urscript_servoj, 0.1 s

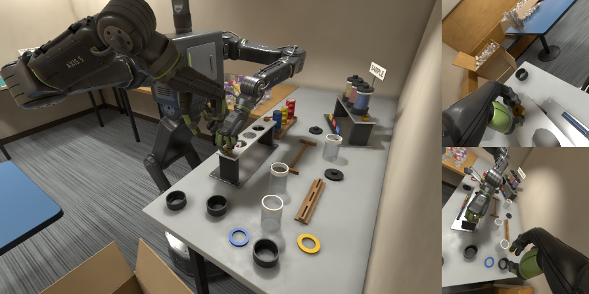R joints 130 81 -110 97 124 -82 -43, 403 -372 363, 0 0 -100, 46 89 0, 18, tips 15 30 124, 24 63 125, 6 63 125, -10 40 66, -21 39 60. L joints 82 10 -97 107 85 -48 -8, 293 -134 149, 1 0 -100, 25 97 0, 22, tips 16 -28 124, 23 -65 125, 6 -64 125, -10 -41 57, -22 -42 51. Torso joints 464. Base. Camera 683 -686 573, -52 68 -53, 81 58 -6
servoj([2.2728, 1.4120, -1.9135, 1.7000, 2.1716, -1.4392, -0.7504]) # right
rq_move(208) # right
set_thumb([0.015, 0.030, 0.124]) # right
set_index([0.024, 0.063, 0.125]) # right
set_middle([0.006, 0.063, 0.125]) # right
set_ring([-0.010, 0.040, 0.066]) # right
set_little([-0.021, 0.039, 0.060]) # right
servoj([1.4357, 0.1772, -1.6896, 1.8760, 1.4799, -0.8374, -0.1446]) # left
rq_move(197) # left
set_thumb([0.016, -0.028, 0.124]) # left
set_index([0.023, -0.065, 0.125]) # left
set_middle([0.006, -0.064, 0.125]) # left
set_ring([-0.010, -0.041, 0.057]) # left
set_little([-0.022, -0.042, 0.051]) # left
set_torso([0.464])
set_base([0.000, 0.000, 0.0000])

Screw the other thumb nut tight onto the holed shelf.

servoj([2.2722, 1.4110, -1.9138, 1.6986, 2.1722, -1.4389, -0.7510]) # right
servoj([1.3935, 0.1142, -1.6242, 1.7107, 1.7800, -1.0006, -0.7073]) # left
rq_move(237) # left
set_thumb([0.016, -0.046, 0.119]) # left
set_index([0.022, -0.056, 0.122]) # left
set_middle([0.006, -0.056, 0.121]) # left
set_ring([-0.010, -0.042, 0.056]) # left
set_little([-0.021, -0.042, 0.051]) # left
